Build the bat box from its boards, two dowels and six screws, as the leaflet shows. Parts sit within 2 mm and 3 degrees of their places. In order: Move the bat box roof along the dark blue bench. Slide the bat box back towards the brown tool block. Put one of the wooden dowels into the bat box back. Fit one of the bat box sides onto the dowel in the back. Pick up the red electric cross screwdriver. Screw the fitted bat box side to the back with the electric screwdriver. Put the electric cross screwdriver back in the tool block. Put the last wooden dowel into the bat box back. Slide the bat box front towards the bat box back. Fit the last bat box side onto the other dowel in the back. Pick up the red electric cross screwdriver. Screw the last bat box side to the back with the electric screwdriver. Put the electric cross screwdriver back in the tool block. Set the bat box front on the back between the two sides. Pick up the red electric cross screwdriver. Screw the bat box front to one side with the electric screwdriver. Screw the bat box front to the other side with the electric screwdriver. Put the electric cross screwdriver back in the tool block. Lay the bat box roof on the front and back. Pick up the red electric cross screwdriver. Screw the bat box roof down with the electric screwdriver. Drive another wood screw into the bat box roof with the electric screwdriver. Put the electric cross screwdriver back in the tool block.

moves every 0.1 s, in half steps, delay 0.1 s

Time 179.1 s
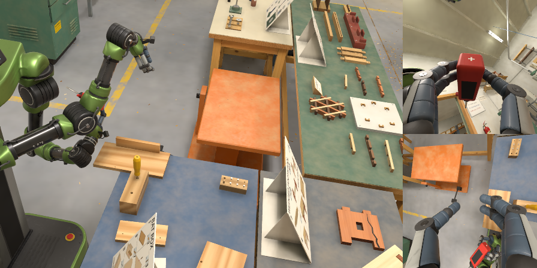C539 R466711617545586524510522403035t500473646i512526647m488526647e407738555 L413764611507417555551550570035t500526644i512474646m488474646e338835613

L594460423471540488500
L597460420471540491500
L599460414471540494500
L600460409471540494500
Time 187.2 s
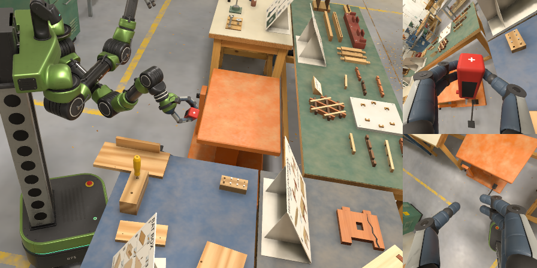C539 R452698748531585542548524415035t500473646i512526647m488526647e423728668 L512759598585551511472562427035t500527645i512475646m488475646e420781639

L468508392479542516500
L464504391477542515500
L460502393477542515500
L456498394476542516500
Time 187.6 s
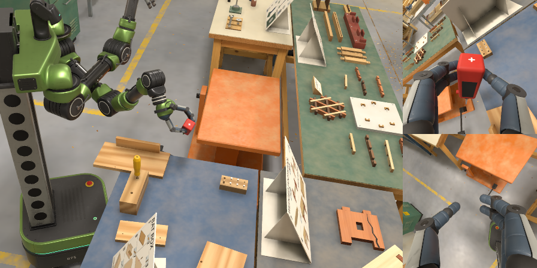C539 R452698748531585542548525416035t500473646i512526647m488526647e423727668 L508761580580558485450550429035t500527645i512475646m488475646e420778637

L455494399474542515500
L450492405474542515500
L447490411476540513500
L442488417476540513500
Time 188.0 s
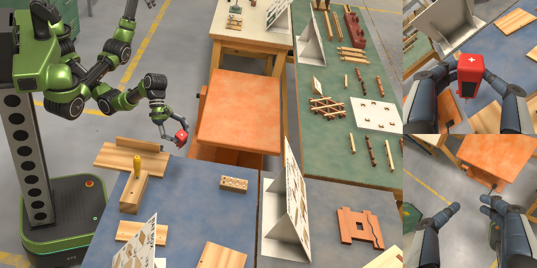C539 R452698748531585542548525416035t500473646i512526647m488526647e423727668 L501760563569561460431536437035t500527645i512475646m488475646e421775635

L441484421474540512500
L436484427474542512500
L432484432474542512500
L428486439474542512500
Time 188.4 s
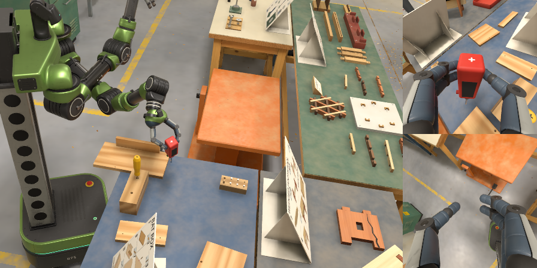C539 R452698748531585542548525416035t500473646i512526647m488526647e423727668 L491758550553558438416522450035t500527645i512475646m488475646e421774634

L424488444474540512500
L422488450473540511500
L419490453473540511500
L417490459473540511500
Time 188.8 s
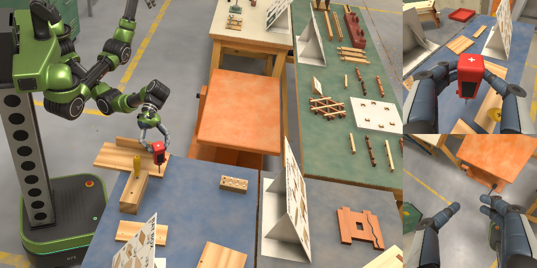C539 R452698748531585542548525416035t500473646i512526647m488526647e423727668 L479757540533550420406510468035t500527645i512475646m488475646e420775634

L416492463474540509500
L418496470474538509500
L424502475477534509500
L439510482481528507500
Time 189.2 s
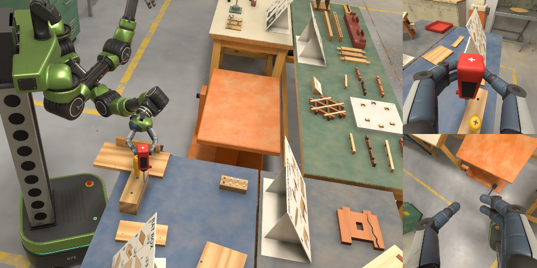C539 R452698748531585542548525416035t500473646i512526647m488526647e423727668 L466756534512538408401502488035t500527645i512475646m488474646e418778633

L454512487485522506500
L471516494
L484514497
hold
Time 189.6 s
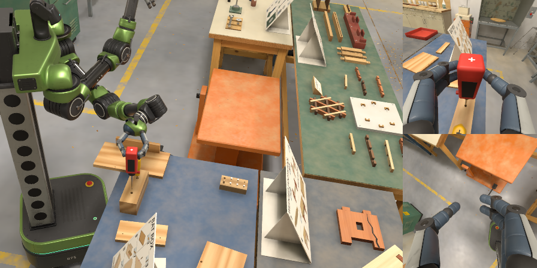C539 R452698748531585542548525416035t500473646i512526647m488526647e423727668 L458758531500531405400498499035t500527645i512475646m488474646e416780633

hold
hold
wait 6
R496498502 L497498503
hold
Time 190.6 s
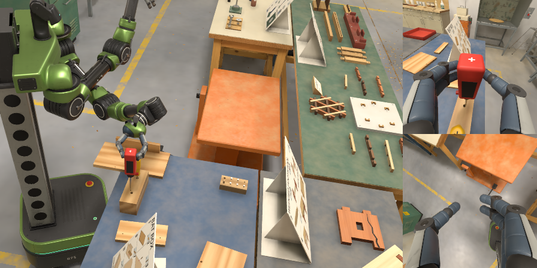C539 R452698748531585542548525416035t500473646i512526647m488526647e423727668 L458759531500531405400498500035t500527645i512475646m488474646e416781633

hold
R496500502
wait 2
L497500500
L499504502498500499500
L499510502
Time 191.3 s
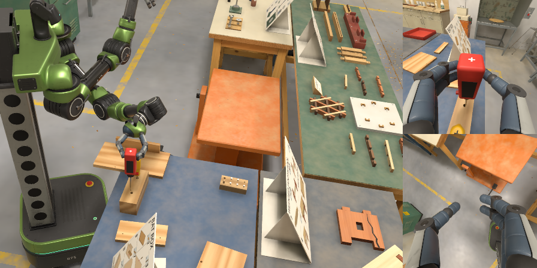C539 R452698748531585542548525416035t500473646i512526647m488526647e423727668 L458759531500531405400498500035t500527645i512475646m488474646e416781633

L499516502498500496500
L497524503
L496530502
L497538500
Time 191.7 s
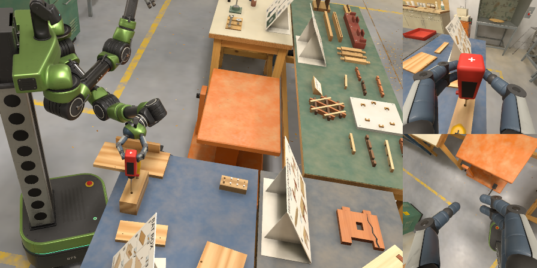C539 R452698748531585542548525416035t500473646i512526647m488526647e423727668 L458762532500530405400500500035t500527645i512475646m488474646e415783634

L497544500
L497552500
L497554500
L497548500
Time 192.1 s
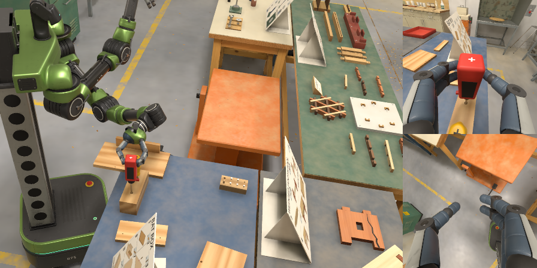C539 R452698748531585542548525416035t500473646i512526647m488526647e423727668 L458770532500530405400500500035t500527645i512475646m488474646e414787635

L497542500
L497528500
L499516502
hold
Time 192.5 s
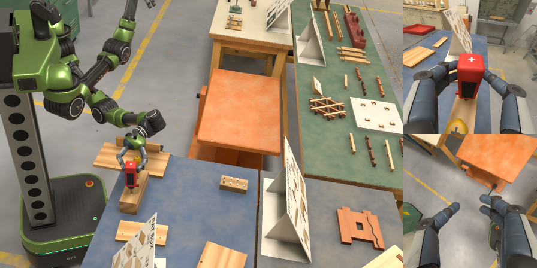C539 R452698748531585542548525416035t500473646i512526647m488526647e423727668 L458776532500530405400500500035t500527645i512475646m488474646e413790636

L499502502
hold
hold
hold
L497498500t500475491i500523491m500521492
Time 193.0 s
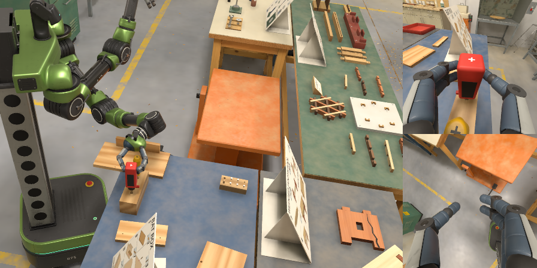C539 R452698748531585542548525416035t500473646i512526647m488526647e423727668 L458777532500530405400500500035t500527645i512474646m488474646e413790636

Lt500491498i500508498m500508498
Lt500501500i500499500m500499500
Lt500502500i500498500m500498500
Lt500502500i500497500m500497500
Lt500503500i500496500m500496500
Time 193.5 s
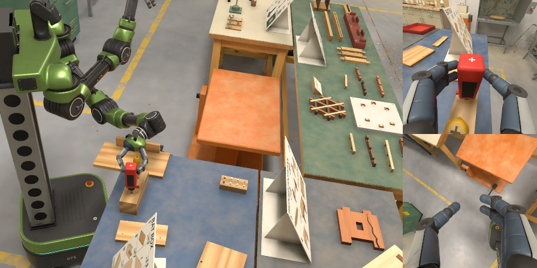C539 R452698748531585542548525416035t500473646i512526647m488526647e423727668 L458777532500530405400500500041t500530645i512472646m488472646e413790636

Lt500510500i500491500m500491500
Lt500508500
Li500494500m500494500
hold
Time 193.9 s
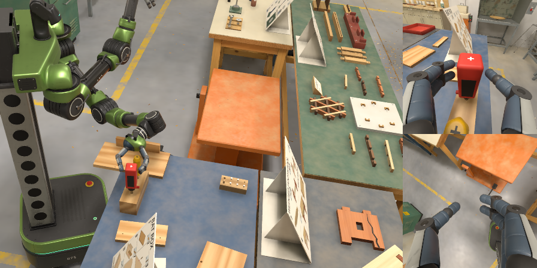C539 R452698748531585542548525416035t500473646i512526647m488526647e423727668 L458777532500530405400500500057t500538645i512464646m488464646e413790636

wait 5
L497498503
L498496509
L499492523
L499488538
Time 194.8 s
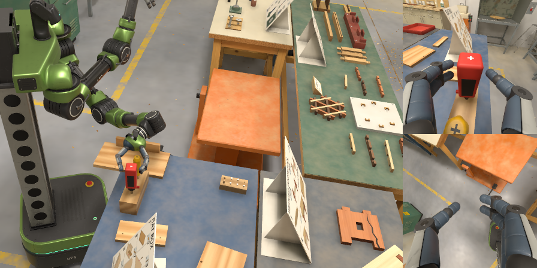C539 R452698748531585542548525416035t500473646i512526647m488526647e423727668 L458777533501530405400500499058t500538645i512463646m488463646e413790637

L499482551
L496480554
L497484547
L497488534
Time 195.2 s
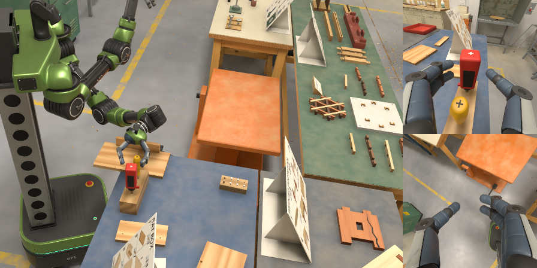C539 R452698748531585542548525416035t500473646i512526647m488526647e423727668 L458774541501530405400500499058t500538645i512463646m488463646e413794641

L497494519
L498496509
hold
hold
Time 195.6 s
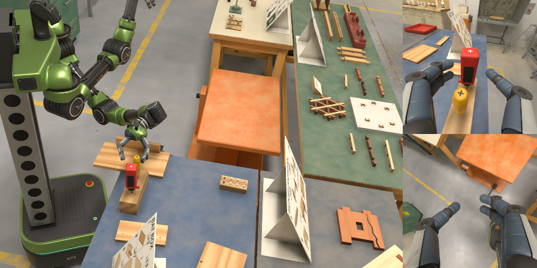C539 R452698748531585542548525416035t500473646i512526647m488526647e423727668 L458773544500530405400500500058t500538645i512463646m488463646e413795642

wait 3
R506506500498498496500t500506500i500492500m500494500 L504494508499498502500
R517514499495496493500i500490500 L510490519496494502500
R539532497492492485500t500506500i500495500m500494500 L522482542493488505500
R561550496487490478500t500506500i500495500m500494500 L535480564492480506500
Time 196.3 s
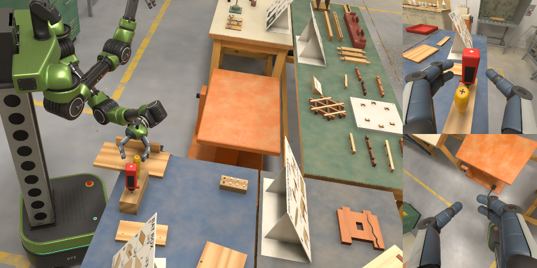C539 R455700748533585541550521416023t500479646i512519647m488520647e424728667 L460772546503528404400499497058t500538645i512463646m488463646e413796644

R585568493481484470500t500509497i500494498m500493498 L547486590495474509500
R600578490477482465500t500502500i500498500m500497500 L554500606499470510500
R609584485474478462500 L556522613505470512500
R612584482474476462500t500498501i500501501 L555544615510472513500
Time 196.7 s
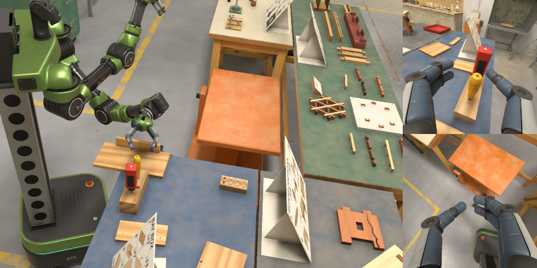C539 R470712747544583535560502420015t500484645i512516646m488516647e429733666 L468771562516528405402494482058t500538645i512463646m488463646e413803653

R614582476474474465500 L550564611514474514500
R615582472474472465500 L546574610517476514500
R615582469473472467500 L542580609518480513500
R616584465475470468500 L540580610515482510500
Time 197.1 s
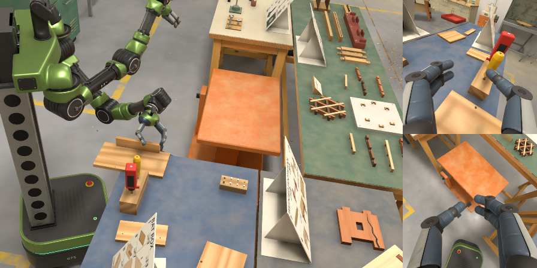C539 R489726743555577531569478431016t500483646i512516647m488516647e436738662 L477783580526537411406488468058t500538645i512463646m488463646e410810663

R615582461473468470500 L539576615509484508500
R614582455475468471500 L539568617503486503500
R611580450474466472500 L540560623497486500500
R609582446475466474500 L543554626493486496500
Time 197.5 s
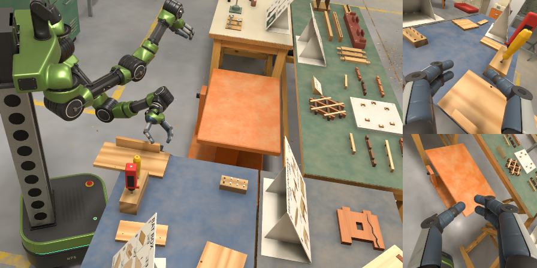C539 R509739737562572531575457449016t500483646i512516647m488516647e443743657 L483794600532540414410486459058t500538645i512463646m488463646e407815673

R606582440474464475500 L542554627491486495500
R605582435475464476500 L541556624494486495500
R600582428474462478500 L535556613497486495500
R597580422474460481500 L529552598500486497500
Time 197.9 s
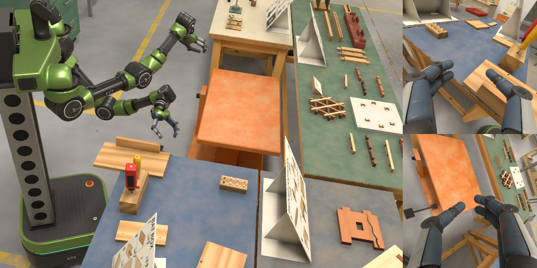C539 R526753727565568534576442471016t500483646i512516647m488516647e450748650 L490803620540536416413487453058t500538645i512463646m488463646e404819683

R592580416474460481500 L519542574
R589580410476460482500 L511530549500492500500
R585578406475460484500 L505516525
R581578401476458485500
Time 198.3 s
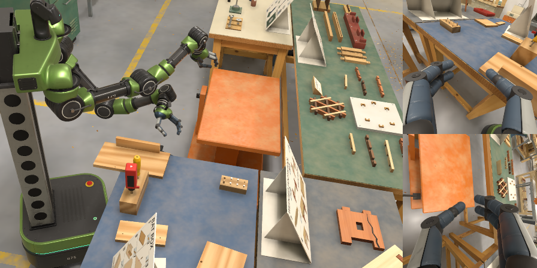C539 R542766714564566539573432497016t500483646i512516647m488516647e457753642 L493809630544535418415487449058t500538645i512463646m488463646e402821687

R575574396475458486500 L500500503
R569574391475456486500
R563572386476456488500
R557568380476456488500
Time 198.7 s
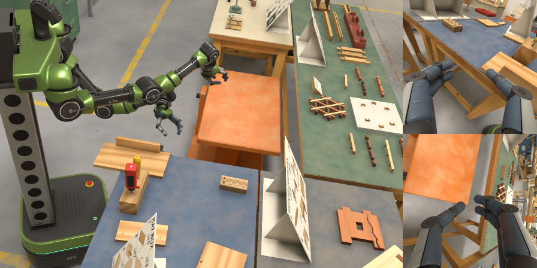C539 R554778697558567545565428524016t500483646i512516647m488516647e463756633 L493810631545535418415487448058t500538645i512463646m488463646e402821687

R552566377475456489500
R546562374474458491500
R541558372474458491500
R534554367474458491500
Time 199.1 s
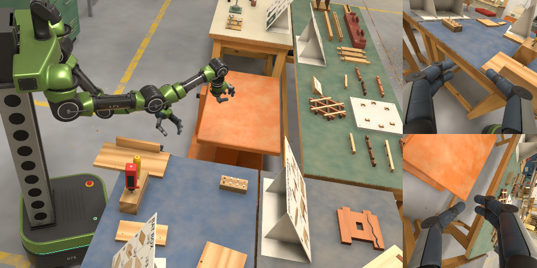C539 R562789678551571549552429548016t500483646i512516647m488516647e468761623 L493810631545535418415487448058t500538645i512463646m488463646e402821687

R529550364472456492500
R526546362472456492500
R518542361471458494500
R514538360470458495500
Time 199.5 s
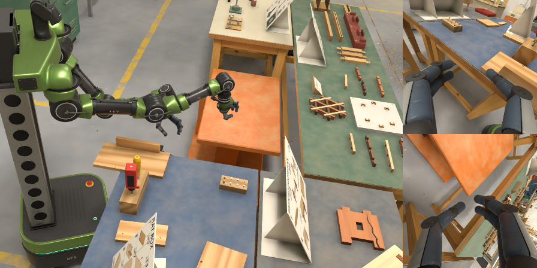C539 R568797656542576550534436569016t500483646i512516647m488516647e471766613 L493810631545535418415487448058t500538645i512463646m488463646e402821687

R507534359469460497500
R504528359469460497500
R498524357470460498500
R495522357469460500500
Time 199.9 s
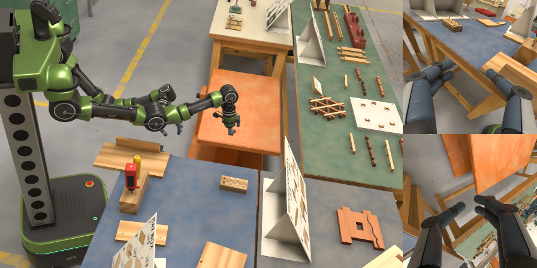C539 R569803633532583545515449584016t500483646i512516647m488516647e472770604 L493810631545535418415487448058t500538645i512463646m488463646e402821687

R488518356467460501500
R484516358465462504500
R480510357465462504500
R477506357464462506500
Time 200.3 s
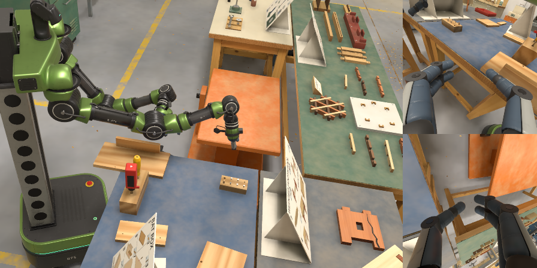C539 R567806609522591535496465594016t500483646i512516647m488516647e472775595 L493810631545535418415487448058t500538645i512463646m488463646e402821687

R471502358464464509500
R467498359464464511500
R463496361464466514500
R460494364464466514500
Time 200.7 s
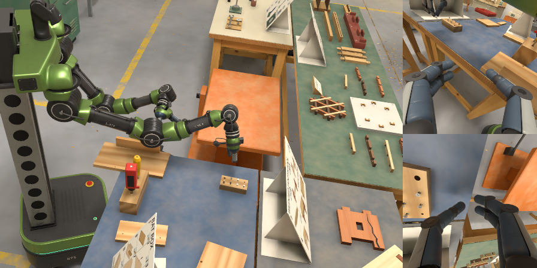C539 R563807585511597520478483596016t500483646i512516647m488516647e471779587 L493810630545535418415487448058t500538645i512463646m488463646e402821687

R460496377467470514500
R463504392470474514500
R469514419477482512500
R477524447485488508500
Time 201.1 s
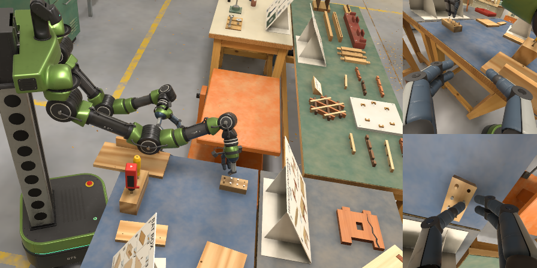C539 R557807566502600504464497593016t500483646i512516647m488516647e469783582 L493810630545535418415487448058t500538645i512463646m488463646e402821687

R486524473490494505500
R492520488
hold
hold
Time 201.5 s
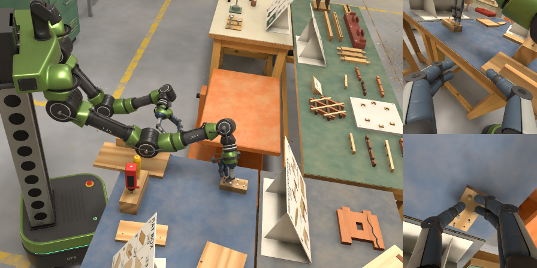C539 R556811562500600500461500592016t500483646i512516647m488516647e468786581 L493810631545535418415487448058t500538645i512463646m488463646e402821687

hold
R497498503
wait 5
R499496502
hold
hold
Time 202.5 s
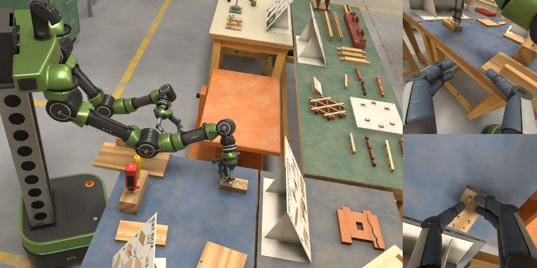C539 R556811563500600500461500592016t500483646i512516647m488516647e468786581 L493810631545535418415487448058t500538645i512463646m488463646e402821687

hold
R499502502
R500508500501498498500
R500516500
R500520500
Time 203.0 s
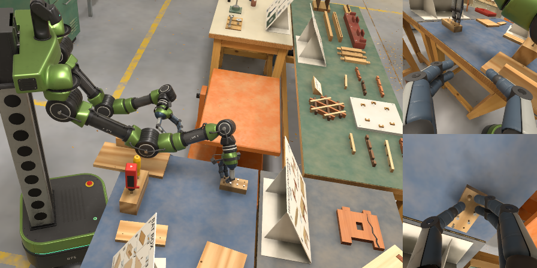C539 R556813563500600500461500592016t500483646i512516647m488516647e468786581 L493810631545535418415487448058t500538645i512463646m488463646e402821687

R500518500
R499512502
R497506500
hold
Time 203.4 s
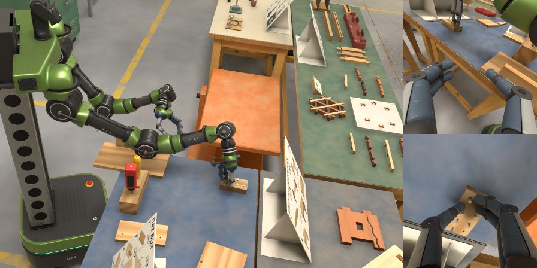C539 R557815563500600501461500592016t500483646i512516647m488516647e467787581 L493810631545535418415487448058t500538645i512463646m488463646e402821687

hold
hold
Rt500504500i500495500m500495500
Rt500505500m500494500
Rt500505500i500494500m500494500
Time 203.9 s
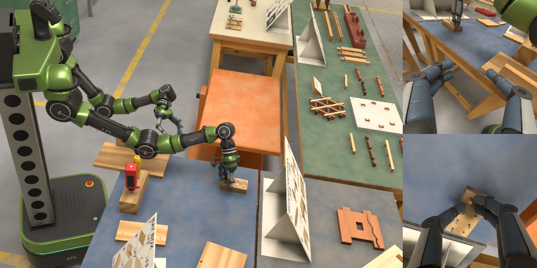C539 R556815562500600501461500592009t500486646i512513647m488513647e467787581 L493810631545535418415487448058t500538645i512463646m488463646e402821687

Rt500505500i500494500m500494500
Rt500505500i500494500m500494500
Rt500505500i500499500m500495500
Rt500502499i500497499m500498499
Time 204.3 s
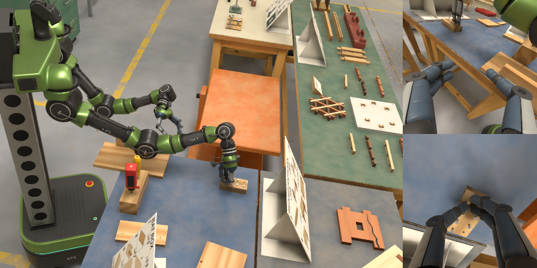C539 R556815563500600501461500592000t500491646i512509648m488506647e467787581 L493810631545535418415487448058t500538645i512463646m488463646e402821687

Rt500504497i500494497m500497498
Rt500507496i500491496m500496497
Rt500506497i500492496
Rt500506498i500491497m500497499
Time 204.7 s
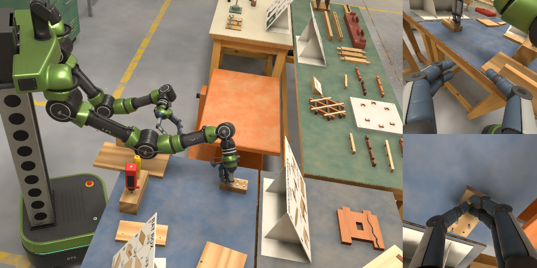C539 R556816563500600501461499592000t500492644i512509647m488503645e467787581 L493810631545535418415487448058t500538645i512463646m488463646e402821687

hold
Rt500504498i500492497m500499499
Rt500502499i500494497m500501500
Rt500501500i500495498
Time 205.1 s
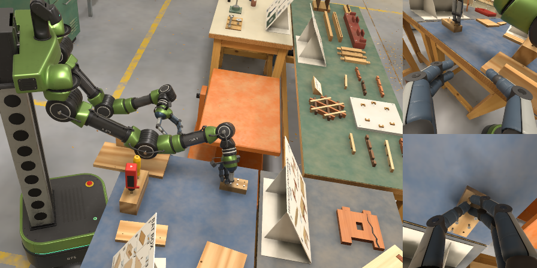C539 R556815563500600501461500592000t500492645i512509647m488503645e467787581 L493810631545535418415487448058t500538645i512463646m488463646e402821687

Rm500501501
hold
Rt500503499
R497492500
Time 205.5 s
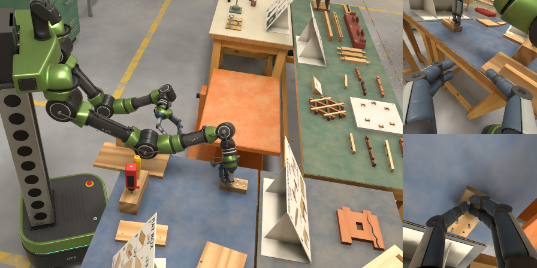C539 R556815562500600501461500592000t500491645i512509647m488504646e467787581 L493810631545535418415487448058t500538645i512463646m488463646e402821687

R497488500
R497476500
R499464502
R499452502
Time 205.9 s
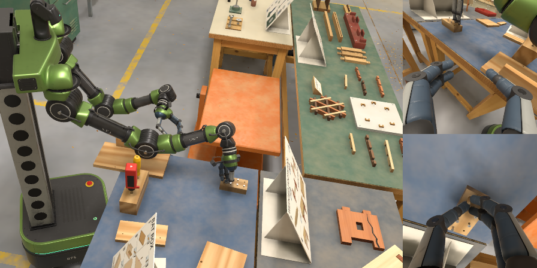C539 R556813562500600501461500592000t500491645i512509647m488504646e468786581 L493810631545535418415487448058t500538645i512463646m488463646e402821687

R497446503
R496450502
R496462502
R497474500
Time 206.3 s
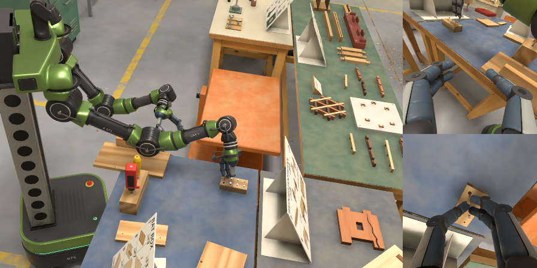C539 R556805563500600500461500592000t500491645i512509647m488504646e470783581 L493810631545535418415487448058t500538645i512463646m488463646e402821687

hold
hold
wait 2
R496496502 L497496500
R497490503e502490501 L497490500e503490500
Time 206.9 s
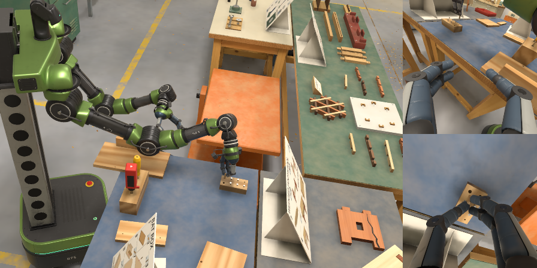C539 R556804562500600501461500592000t500491645i512509647m488504646e470782581 L493810631545535418415487448058t500538645i512463646m488463646e402821687

R497480503e502480501 L497482500e503480500
R499470502e502468501 L499472502e503470500
R497460500e502460501 L499462502e503460500
R497452500e502452501 L499454502e503452500
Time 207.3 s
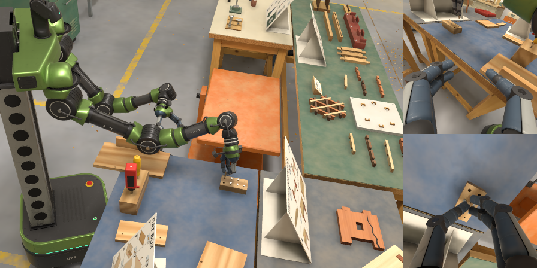C539 R557800563500600501461500592000t500491645i512509647m488504646e470779581 L493806630545535418415487448058t500538645i512463646m488463646e402817687

R497444500e502446501 L497444500e503446500
R497436500e502440501 L496436502e504442501
R496432502e504436501 L496432502e506440500
R496432502e504436501 L496432502e506440500
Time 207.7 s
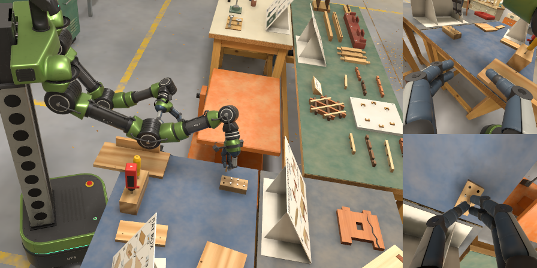C539 R556791562500600501461500592000t500491645i512509647m488504646e470770581 L493796630545535418415487448058t500538645i512463646m488463646e402809687

R496438502e502438501 L499438502e504442501
R499442502e502440501 L499442502e503442500
R499442502e502442501 L499444502e503442500
R497442500e502440501 L497444500e503442500
